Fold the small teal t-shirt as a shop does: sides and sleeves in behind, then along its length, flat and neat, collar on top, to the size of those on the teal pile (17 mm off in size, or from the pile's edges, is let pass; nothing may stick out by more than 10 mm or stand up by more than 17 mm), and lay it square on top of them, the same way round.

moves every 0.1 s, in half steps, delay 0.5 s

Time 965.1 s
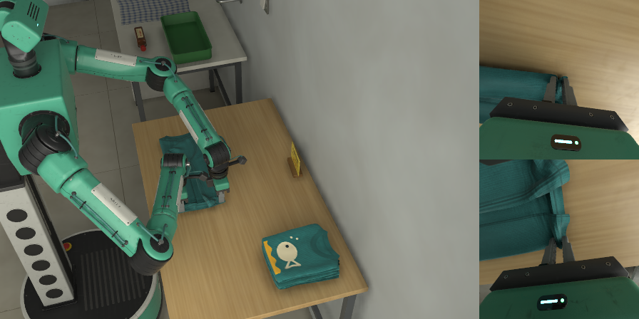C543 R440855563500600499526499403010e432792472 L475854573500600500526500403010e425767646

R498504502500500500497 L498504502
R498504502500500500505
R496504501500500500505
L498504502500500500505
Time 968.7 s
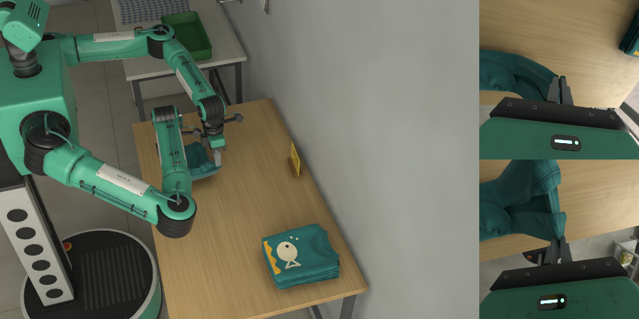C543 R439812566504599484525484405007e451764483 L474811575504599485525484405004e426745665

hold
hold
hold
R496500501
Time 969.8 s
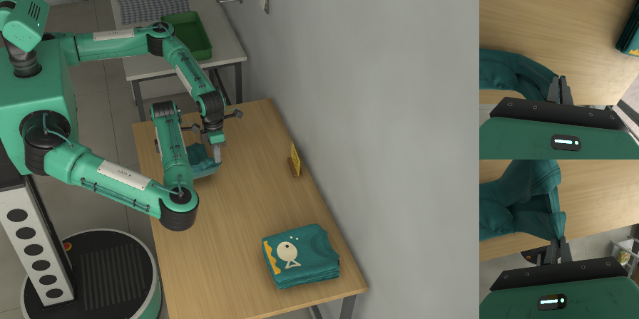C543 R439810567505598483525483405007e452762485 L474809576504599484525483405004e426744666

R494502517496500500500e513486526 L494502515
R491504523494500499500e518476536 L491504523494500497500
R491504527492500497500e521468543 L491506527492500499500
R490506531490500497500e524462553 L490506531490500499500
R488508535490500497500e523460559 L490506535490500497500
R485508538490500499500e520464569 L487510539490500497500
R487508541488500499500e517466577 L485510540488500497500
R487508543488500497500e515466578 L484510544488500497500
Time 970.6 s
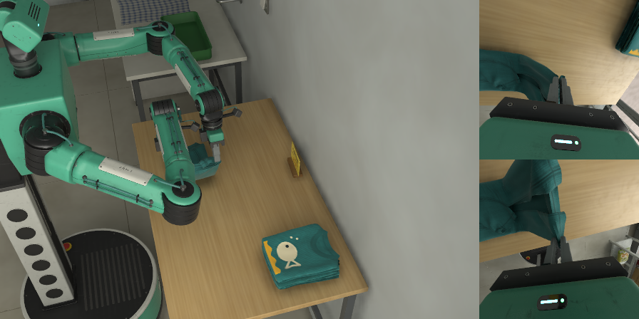C543 R438811570505598480525480405007e456757492 L473810579506598481525480405004e424746672

R484508544488500497500e510474582 L486508547486500496500
R484508546486500496500e505480589 L484508546486500496500
R486510547486500496500e501478591 L484508546486502496500
R486510547488500497500e498480582 L486510545486500496500
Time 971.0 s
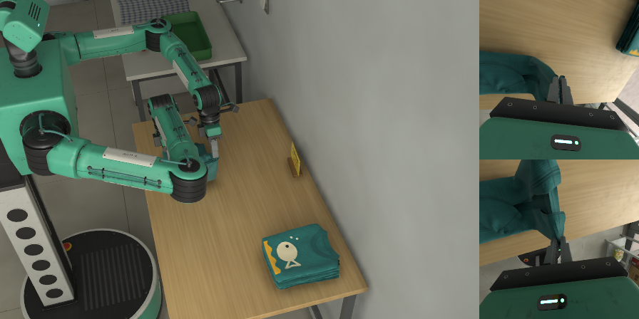C543 R436813577507596473525472407007e460749506 L471812586507596474525473407004e420749683

R484512544488500497500e494482582 L487514543488500497500
R487512541488500497500e490478579 L487512541488500497500
R487512539490500497500e489490569 L487514541490500497500
R489512537492500497500e489504557 L487512537490500497500
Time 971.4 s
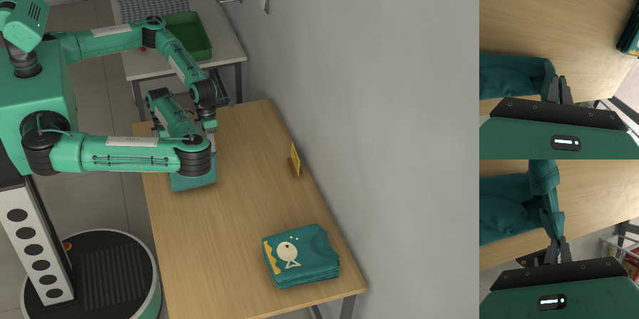C543 R434815587510593464524463410007e461743524 L469814596510593465524463410004e412753695

R488514533492500497500e489510553 L490512533490500497500
R491514527492500499500e485496553 L491514527492500499500
R491510525494500499500e486480549 L493510523494500499500
R494508519496500500500e487486539 L492510519496500500500
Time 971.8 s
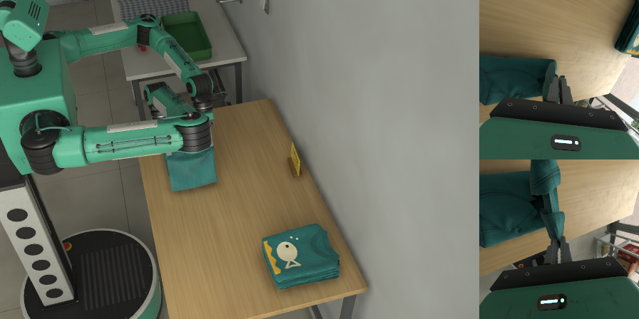C543 R431818596512589456523454414007e459740541 L466817605512589456523455414004e404757705

R492506513496500498500 L494506515496500498500
R495506505 L495506505
hold
hold
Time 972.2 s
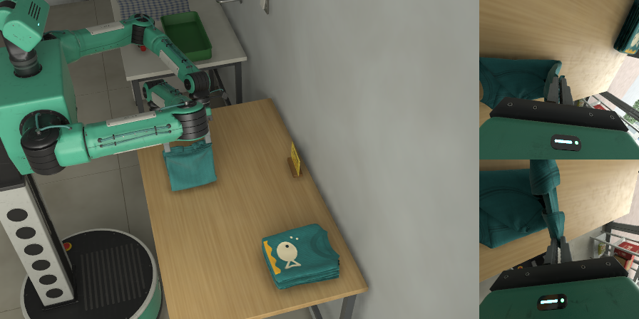C543 R429821603513586451522449417007e457739552 L464820612513586451522449417004e398761711

hold
hold
hold
R499498496
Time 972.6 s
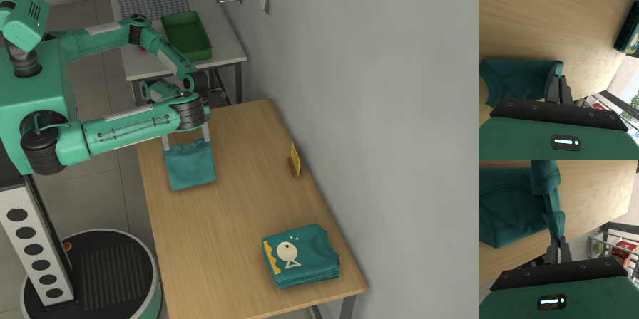C543 R429823606514585449522447418007e455738556 L464822615514585449522447418004e396762713

L499500496
hold
hold
hold
R498502502498500500500 L498502504498500500500
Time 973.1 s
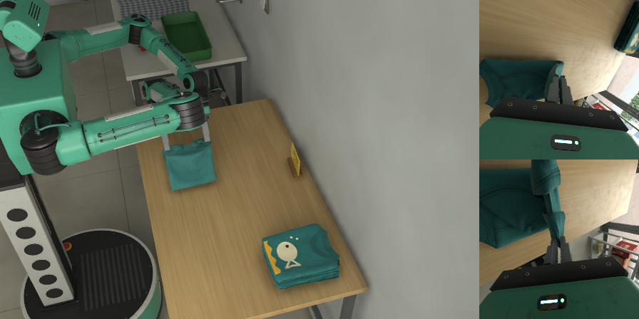C543 R429823606514585449522447418007e455738556 L464822615514585449522447418004e396762713

R497506508496500500500 L495506509496500500500
R494512515494500499500 L494510515496500498500
R492514519494500499500 L494512517494500497500
R491518521494500497500 L494516519492500497500
R491520521494500497500 L491520523492500497500
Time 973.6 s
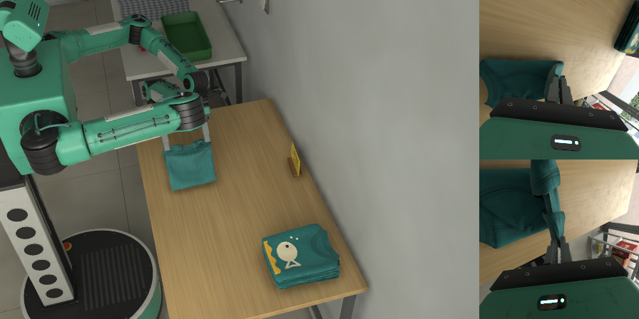C543 R429823605514585449522447418007e455739556 L464822614514585449522447418004e396762713

R491524523492500497500 L491524525492500497500
R491526525492500497500 L491526525492500499500
R491528527492500497500 L491528525492500499500
R493528525492500499500 L491528525492500497500
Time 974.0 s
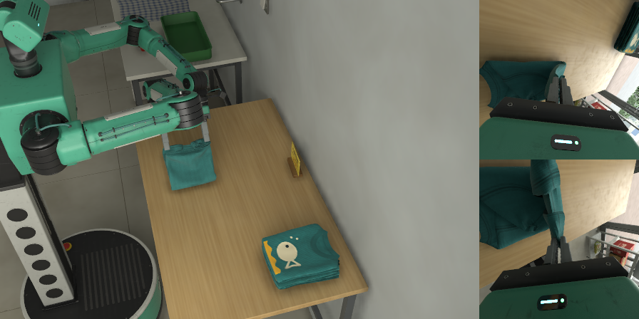C543 R428825609514582445521443420006e453742562 L463825618515583446521444420004e391765716

R491530523492500499500 L491530525492500497500
R491530523492500497500 L491530525492500497500
R491530521494500497500 L491528521492500497500e479516506
R494526519494500497500 L494526519492500497500
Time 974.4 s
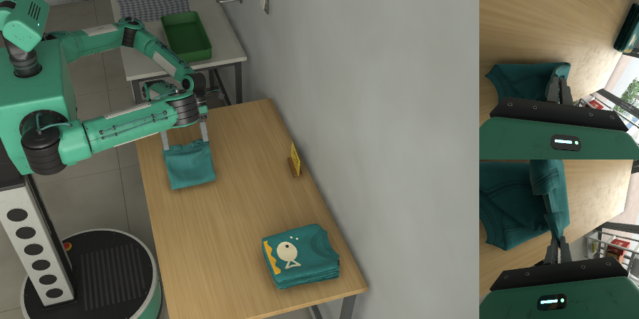C543 R426831615516579441520439424006e448747571 L461830624516579441520439424004e385770720

R494524515494500497500 L494524515494500497500
R495522511494498497500 L495522511494500499500
R497516510494498499500 L497516510
R497512508496500500500 L497512506496500500500
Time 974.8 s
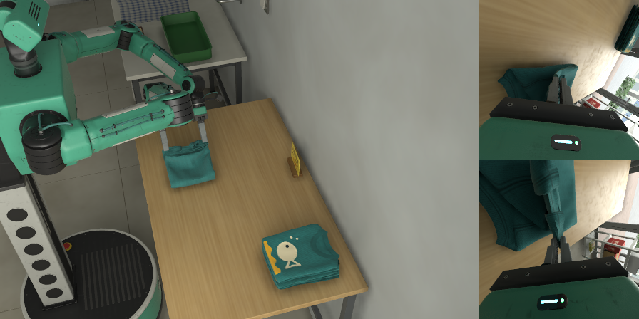C543 R425838620517575436519434428006e443753578 L460837629517575436519434427004e379774722

R498508502 L496506501
L498502500
hold
hold
